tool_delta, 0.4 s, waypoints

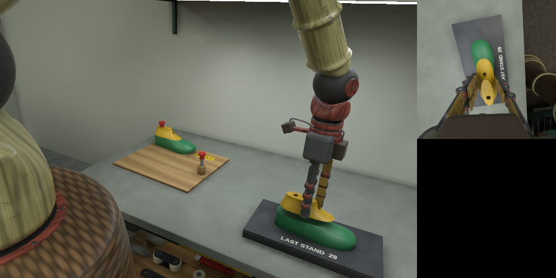R 252 390 577, 0 100 0, -59 0 -81, 45. Camera 495, 1 38 92, 100 -4 0

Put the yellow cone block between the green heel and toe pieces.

R494499506499500499492
